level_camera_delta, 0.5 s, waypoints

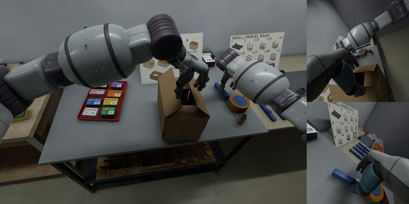R 441 614 662, 0 100 1, 95 -1 32, 51, tips 21 22 153, 30 94 154, 6 94 154. L 136 399 413, 0 100 1, -86 0 -50, 75, tips 22 -10 153, 30 -106 155, 6 -106 155. Base. Head -8 49. Camera 756, 0 75 66, 100 0 0

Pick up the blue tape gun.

R499550501500500500500t500500500i500500500 L500500500500500500501t500500500i500500500m500500500 B500500500
